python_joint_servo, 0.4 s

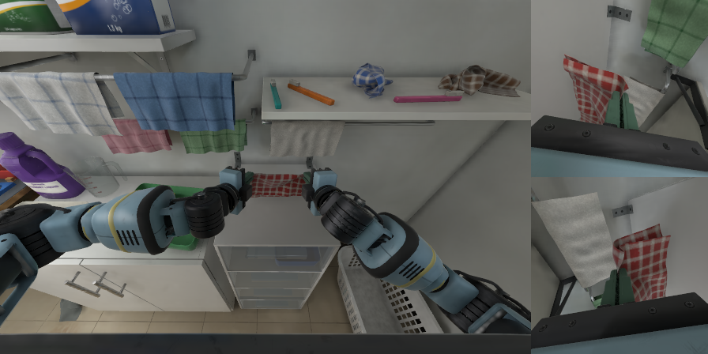R joints 52 32 -49 127 -5 -75 -35, 540 -126 1035, 93 14 -34, -34 -1 -94, 3. L joints 86 36 -87 122 1 -66 -5, 542 49 1034, 88 -34 -33, 34 -3 94, 2. Torso joints 473. Base. Head 0 43. Camera 151 0 1398, 73 0 -68, 0 -100 0
right.servo_j([0.910, 0.556, -0.854, 2.216, -0.081, -1.309, -0.607])
right.gripper.move(0.003)
left.servo_j([1.496, 0.629, -1.516, 2.128, 0.023, -1.153, -0.084])
left.gripper.move(0.002)
torso.move(0.473)
base.move(0.000, 0.000, 0.000)
head.move(0.001, 0.752)

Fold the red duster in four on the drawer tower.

right.servo_j([0.912, 0.554, -0.854, 2.210, -0.072, -1.310, -0.608])
right.gripper.move(0.005)
left.servo_j([1.496, 0.630, -1.516, 2.122, 0.033, -1.148, -0.085])
left.gripper.move(0.000)
